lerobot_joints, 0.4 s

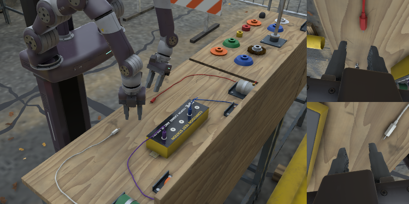R joints -8 38 9 101 4 32 59, 462 -124 104, -3 4 -100, -81 -58 0, 37. L joints 3 25 35 105 60 33 27, 377 102 77, -3 -48 -88, 100 -6 0, 38. Torso joints 772. Base. Camera 1086 -812 863, -49 63 -60, 79 61 0
{"right_j1.pos": -7.9, "right_j2.pos": 38.3, "right_j3.pos": 9.3, "right_j4.pos": 101.1, "right_j5.pos": 4.3, "right_j6.pos": 32.4, "right_j7.pos": 58.8, "right_grip.pos": 40, "left_j1.pos": 3.4, "left_j2.pos": 25.1, "left_j3.pos": 35.4, "left_j4.pos": 105.1, "left_j5.pos": 59.8, "left_j6.pos": 33.4, "left_j7.pos": 26.9, "left_grip.pos": 40, "t1.pos": 772.3, "forward.pos": 0.0, "left.pos": 0.0, "turn_left.pos": 0.0}

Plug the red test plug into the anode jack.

{"right_j1.pos": 0.5, "right_j2.pos": 37.6, "right_j3.pos": 12.3, "right_j4.pos": 104.1, "right_j5.pos": 24.5, "right_j6.pos": 34.1, "right_j7.pos": 46.4, "right_grip.pos": 40, "left_j1.pos": 12.0, "left_j2.pos": 28.2, "left_j3.pos": 44.2, "left_j4.pos": 99.7, "left_j5.pos": 75.9, "left_j6.pos": 42.7, "left_j7.pos": 12.0, "left_grip.pos": 40, "t1.pos": 772.4, "forward.pos": 0.2, "left.pos": 0.0, "turn_left.pos": 0.0}
